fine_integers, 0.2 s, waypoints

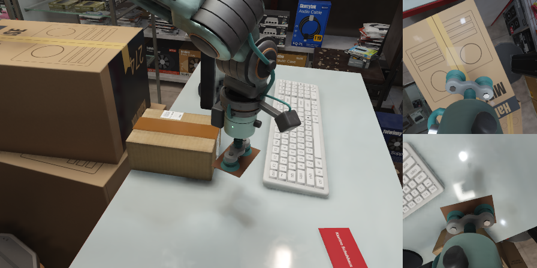R 443 -709 863, 0 0 -100, -100 0 0, 0. L 538 -25 1082, -9 -33 -94, -96 27 0, 40. Camera 49 -886 1227, 68 44 -59, 54 -84 1
44290,-70868,86337,-22229,22176,-20,0,53753,-2505,108225,17195,-22728,3080,4000

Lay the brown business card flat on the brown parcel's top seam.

44496,-70046,86913,-22223,22195,39,0,53769,-2567,108220,17199,-22731,3085,4000
